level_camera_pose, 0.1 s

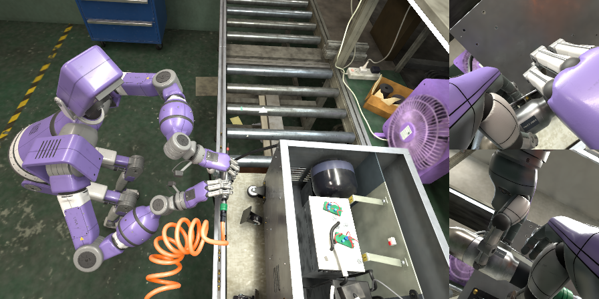R 42 818 379, 93 32 18, 32 -95 -1, 60, tips 15 9 124, 21 84 125, 4 85 125, -13 85 122. L 48 821 432, 34 94 1, -94 34 11, 35, tips 14 -21 124, 21 -71 125, 4 -71 125, -13 -71 121. Camera 1689, 4 83 56, 100 -5 0
R511704345593532518532405499060t500500500i500500500m500500500r500500500 L512705358534594501406534511035t500500500i500500500m500500500r500500500

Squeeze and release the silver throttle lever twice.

R510704345593532518532405499055t500504500i500497500m500497500r500497500 L512705358534594500407534511019t499463487i499522494m500511497r500505499
